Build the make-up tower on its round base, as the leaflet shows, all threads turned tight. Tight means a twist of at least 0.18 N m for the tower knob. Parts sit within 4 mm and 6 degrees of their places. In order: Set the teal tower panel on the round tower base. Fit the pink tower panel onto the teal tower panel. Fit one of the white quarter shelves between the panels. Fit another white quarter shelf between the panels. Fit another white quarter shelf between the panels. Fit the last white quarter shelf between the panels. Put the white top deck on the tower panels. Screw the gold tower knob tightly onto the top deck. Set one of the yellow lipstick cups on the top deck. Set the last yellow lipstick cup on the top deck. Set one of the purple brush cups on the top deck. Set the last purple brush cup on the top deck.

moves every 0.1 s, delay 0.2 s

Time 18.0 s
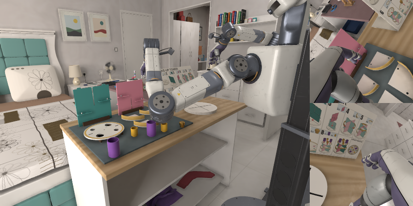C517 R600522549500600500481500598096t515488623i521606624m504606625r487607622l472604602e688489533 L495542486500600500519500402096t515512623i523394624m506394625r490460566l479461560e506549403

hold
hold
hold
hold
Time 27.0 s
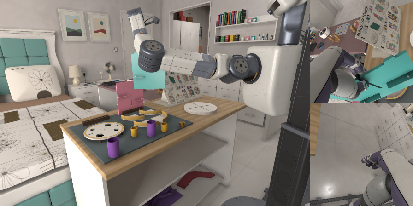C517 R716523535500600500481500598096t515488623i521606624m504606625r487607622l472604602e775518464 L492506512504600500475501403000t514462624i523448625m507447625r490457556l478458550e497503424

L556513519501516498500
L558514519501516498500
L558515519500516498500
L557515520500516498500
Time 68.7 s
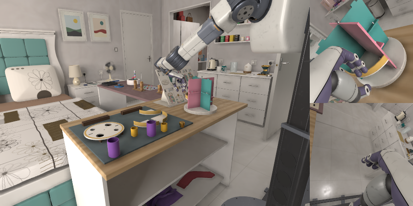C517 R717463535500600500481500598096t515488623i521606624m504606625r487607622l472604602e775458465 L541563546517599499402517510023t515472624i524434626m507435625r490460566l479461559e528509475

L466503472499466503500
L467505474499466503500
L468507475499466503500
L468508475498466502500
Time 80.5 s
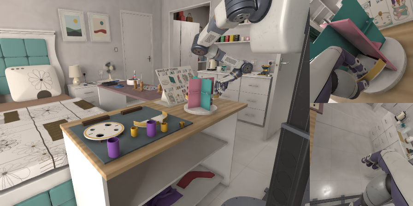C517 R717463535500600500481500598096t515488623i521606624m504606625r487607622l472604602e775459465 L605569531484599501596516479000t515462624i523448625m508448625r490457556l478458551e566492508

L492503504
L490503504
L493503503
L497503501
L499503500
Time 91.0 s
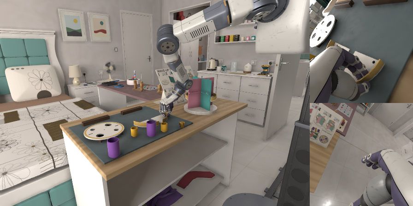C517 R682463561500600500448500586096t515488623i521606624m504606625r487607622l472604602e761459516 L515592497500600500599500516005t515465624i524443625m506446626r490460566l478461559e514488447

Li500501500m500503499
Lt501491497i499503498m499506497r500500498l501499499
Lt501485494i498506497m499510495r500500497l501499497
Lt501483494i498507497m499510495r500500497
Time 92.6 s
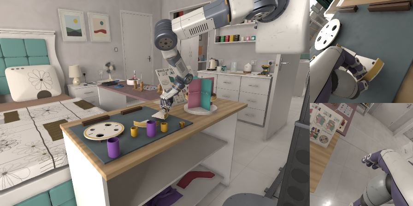C517 R682463561500600500448500586096t515488623i521606624m504606625r487607622l472604602e761459516 L515584497500600500599500516000t516462624i523448625m506449625r490458557l478459551e512483444

L502484500499514501500e494487491
L505480500500518501500e493491483
L508476499500523502500e491489477
L512473499500526502500e491484479
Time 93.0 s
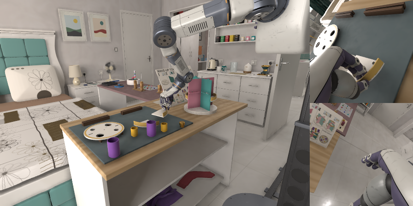C517 R682463561500600500448500586096t515488623i521606624m504606625r487607622l472604602e761459516 L516580497499600500600501505000t516462624i523448625m506449625r490458556l478459551e511480443

L516473499500528502500e492481481
L520475499500528502500e493487477
L522478499500528502500e494493473
L524479499501528501500e496493476
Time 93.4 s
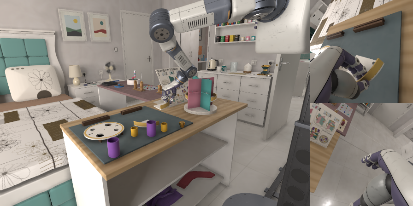C517 R682463561500600500448500586096t515488623i521606624m504606625r487607622l472604602e761459516 L520570497497600500596503471000t516462624i523448625m506449625r490458556l478459551e507474434

L525481499501528501500e497492479
L527483498501528501500e498496478
L528485498501528502500
L528486498501528502500
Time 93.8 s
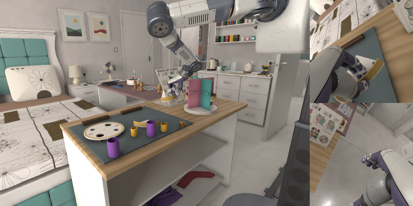C517 R682463561500600500448500586096t515488623i521606624m504606625r487607622l472604602e761459516 L530562496495600503577506437000t516462624i523448625m506449625r490458556l478459551e505471425

L528487498501528501500
L529488498502528500500e501498482
L529489498502528500500t500485494e500498481
L529489498502528500500e501496488
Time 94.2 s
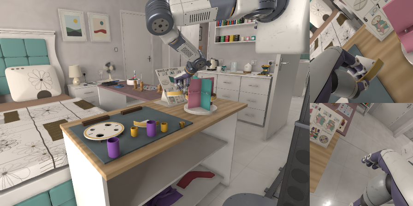C517 R682463561500600500448500586096t515488623i521606624m504606625r487607622l472604602e761459516 L541556496494600506547508412000t516462624i523448625m506449625r490458556l478459551e505469418

L529490499502528501500e500495492
L530492499502528500500e500498492
L530497498502528500500
L529502500502526500500
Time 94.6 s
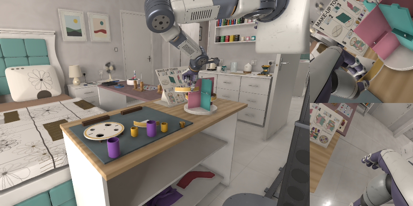C517 R682463561500600500448500586096t515488623i521606624m504606625r487607622l472604602e761459516 L553551495496599510510511401000t515462623i523448625m506449625r490458556l478459551e505468413

L524509513501519500500
L519514527500511499500
L515514533
L513511531500501500500
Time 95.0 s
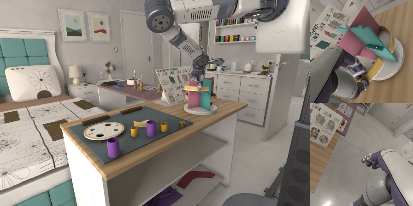C517 R682463561500600500448500586096t515488623i521606624m504606625r487607622l472604602e761459516 L564552496500599513475513404000t515462623i523448625m506449625r490458556l478459551e505468416

L510506523e505506530
L507503515
L504501507
hold
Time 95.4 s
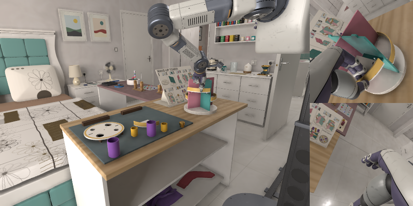C517 R682463562500600500448500586096t515488623i521606624m504606625r487607622l472604602e761459516 L570557508501599513472513405000t515462623i523448625m506449625r490458556l478459551e506472432

hold
hold
hold
L500500502502500499500
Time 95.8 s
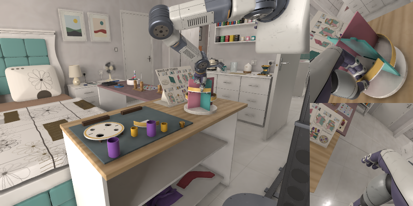C517 R682463561500600500448500586096t515488623i521606624m504606625r487607622l472604602e761459516 L571557510501599513472513405000t515462623i523448625m506449625r490458556l478459551e507472434

L501502505503500499500
L501503506t499485494i499506497m499510494
L502502506
L502502504
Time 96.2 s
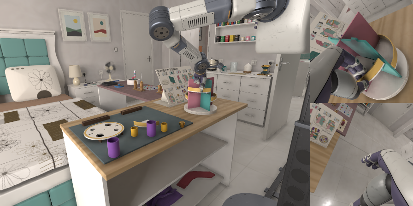C517 R682463561500600500448500586096t515488623i521606624m504606625r487607622l472604602e761459516 L571557512502599516472515405000t515462623i523448625m506449625r490458556l478459551e507474434

L501503502
L500504500
L500504500
L500503500501500499500
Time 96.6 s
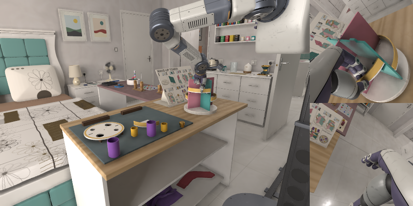C517 R682463561500600500448500586096t515488623i521606624m504606625r487607622l472604602e761459516 L571559513502599516472515405000t515462623i523448624m507449625r490458556l478459551e508475435

L500503500
L500503500500500500500
L501503500
Li499505498m498511494
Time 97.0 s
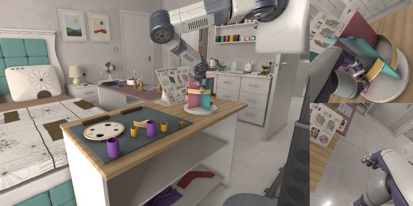C517 R682463561500600500448500586096t515488623i521606624m504606625r487607622l472604602e761459516 L571560513502599516472516405000t515462623i523448624m507449625r490458556l478459551e508477434

hold
hold
Lt499492497i499503499m498506497
Lt499500500i499500500m499500500
Lt500502500i500498500m500498500
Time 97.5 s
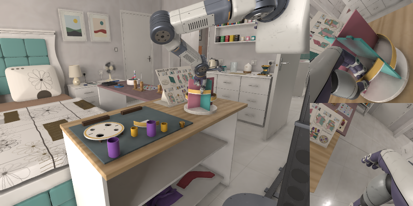C517 R682463561500600500448500586096t515488623i521606624m504606625r487607622l472604602e761459516 L572561513502599516472516405000t516462623i523447624m509450625r490458556l478459551e508477435

Lt500504500i500496500m500496500
Lt500510500i501489500m501484499r500501502l500501501
Lt500510500m499486499r500503503l501503503
Lt500504501i500493501m498491500r500501506l501502505
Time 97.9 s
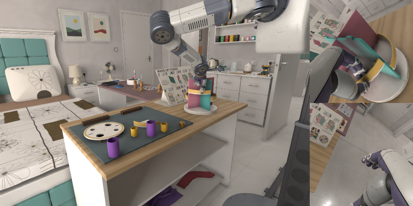C517 R682463561500600500448500586096t515488623i521606624m504606625r487607622l472604602e761459516 L572561513502599516472516405004t516465624i523445624m508447626r490458556l478459551e508477435

Lr500501504
L499495500r500500503l500500502
L499485499i500499500r500500502l500500502
L496479490r500500502
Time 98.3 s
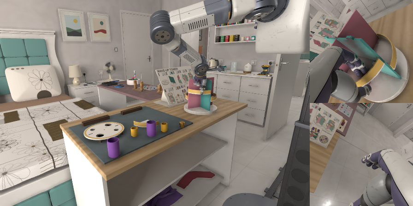C517 R682463561500600500448500586096t515488623i521606624m504606625r487607622l472604602e761459516 L572561513502599516472516405023t515473624i524435625m507434625r490460562l479461556e508477435

L490479475r500500502l501500502
L483482468500493500500r500500502e493486460
L478485472499482500500r500500502l500500502
L473489479498472500500
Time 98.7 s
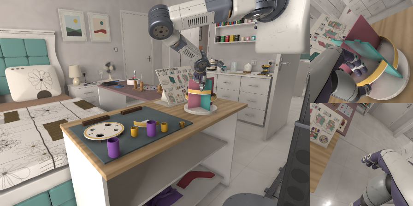C517 R683463562500600500448500586096t515488623i521606624m504606625r487607622l472604602e761459516 L570554509502599516472516405023t515472625i523434625m506434625r490460564l479461558e506472429

L470495484498467499500
L469501485498465499500
L469504485498465500500e501508493
L468505485498465500500e501507498
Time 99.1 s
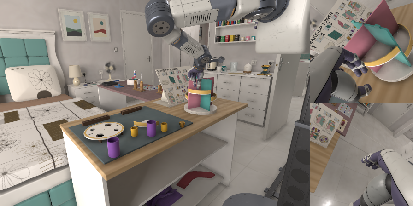C517 R682463561500600500448500586096t515488623i521606624m504606625r487607622l472604602e761459516 L559549499497599514505515401023t515472625i524434625m506434625r490460566l478461559e505472416

L468505485499465500500e501507501
L468506485499465499500e501507502
L468507485499465499500e501506504
L468507485498466499500e501506504
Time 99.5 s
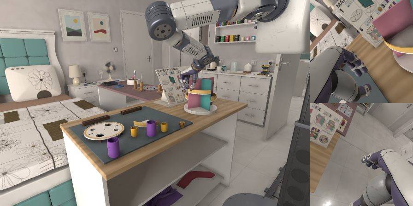C517 R682463561500600500448500586096t515488623i521606624m504606625r487607622l472604602e761459516 L546551493492599510550512414023t515472625i524434625m506434625r490460566l478461560e506475413

L468507485498466499500e501505505
L468508485499465499500e500505504
L468508485499465499500e501505505
L468508485499466499500e501505503
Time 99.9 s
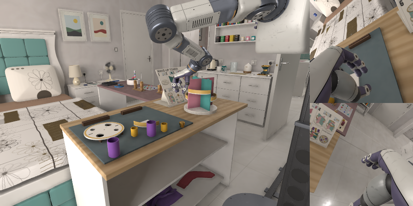C517 R682463561500600500448500586096t515488623i521606624m504606625r487607622l472604602e761459516 L533553486491600504585510448023t515472625i524434625m506434625r490460566l478461560e506477414

L467508485500465498500e501503502
L467509485500465498500
L467509485500465499500
L468510485500465499500
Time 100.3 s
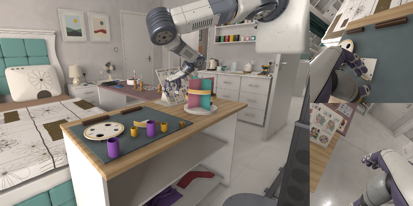C517 R682463561500600500448500586096t515488623i521606624m504606625r487607622l472604602e761459516 L520557480493600500600507493023t515472625i524434625m506434625r490460566l478461560e506479415

L469511485501466499500
L469512485501466499500
L470514485501466499500e501504503
L470515485501465499500e501504505
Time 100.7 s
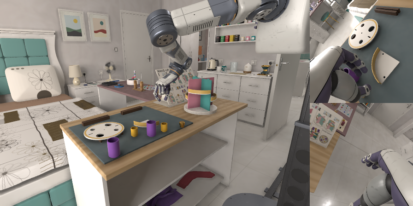C517 R682463561500600500448500586096t515488623i521606624m504606625r487607622l472604602e761459516 L507560474495600498591505541023t515472625i524434625m506434625r490460566l478461560e507481415

L471517486501466499500e501505506
L472520486501466499500
L475522488502467499500
L480523490502469500500
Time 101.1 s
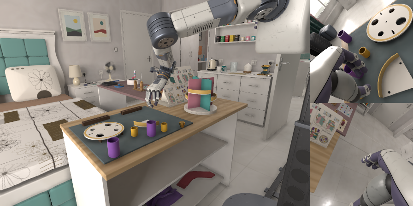C517 R682463561500600500448500586096t515488623i521606624m504606625r487607622l472604602e761459516 L495567468498600498561503579023t515472625i524434625m506434625r490460566l478461560e507483416

L486522493501473500500
L491520496501478500500
L496516498501484500500
L498511499500490500500
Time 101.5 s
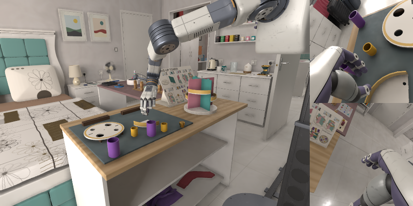C517 R682463561500600500448500586096t515488623i521606624m504606625r487607622l472604602e761459516 L487576464500600499522501598023t515472625i524434625m506434625r490460566l478461560e509488420

hold
L500501500500499500500
hold
hold
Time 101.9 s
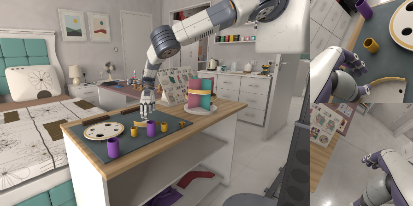C517 R682463561500600500448500586096t515488623i521606624m504606625r487607622l472604602e761459516 L486581463500600500506500600023t515472625i524434625m506434625r490460566l478461560e511491423

L500506500
L500513500
L500519500
L500521500
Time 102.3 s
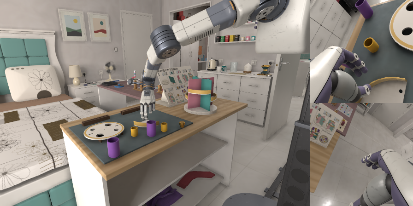C517 R682463561500600500448500586096t515488623i521606624m504606625r487607622l472604602e761459516 L486581463500600500506500600023t515472625i524434625m506434625r490460566l478461560e511492423

L500519500
L501515500
L500509500
L500505500
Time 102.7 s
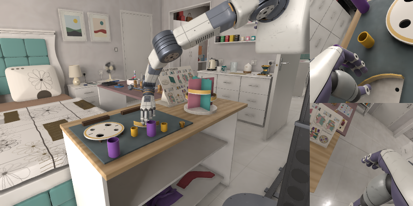C517 R682463561500600500448500586096t515488623i521606624m504606625r487607622l472604602e761459516 L486589463500600500506500600023t515472625i524434625m506434625r490460566l478461560e513496426

hold
L500501500
Lt500494500i500505500m500505500
hold
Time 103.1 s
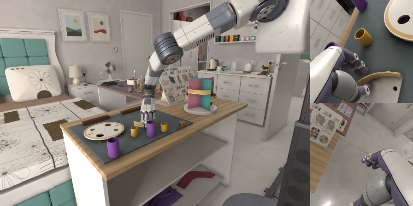C517 R682463561500600500448500586096t515488623i521606624m504606625r487607622l472604602e761459516 L486592463500600500506500600023t515472625i524434625m506434625r490460566l478461560e514497427

Lt500494500i500505500m500505500
Lt499495500i500505500m500505500
Lt499495500i500505500m500505500
Lt500495500i500506500m500505500
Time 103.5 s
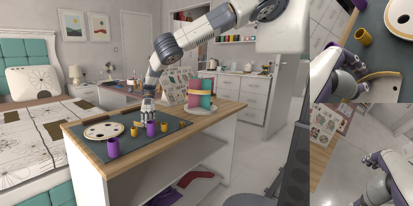C517 R682463561500600500448500586096t515488623i521606624m504606625r487607622l472604602e761459516 L486592463500600500506500600011t516465625i524439626m506439625r490460566l478461560e514497427

Lt500494500i500506500m500505500
Li500506500m500505500
Lt500495498i500502499m500501499
L500497500t501488495i499505497m499504497r500500498l501500498
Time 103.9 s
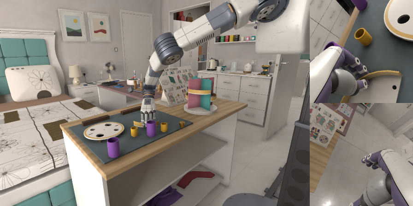C517 R682463561500600500448500586096t515488623i521606624m504606625r487607622l472604602e761459516 L486592463500600500506500600000t515461625i524446626m507445626r490460566l478461560e514497427

L500494500t502481492i498508496m499507496r500500497
L499490500t502481492i497509496m499508496r500500497l501499497e496491497
L500487500r500500497
L500484500r500500497l501500498
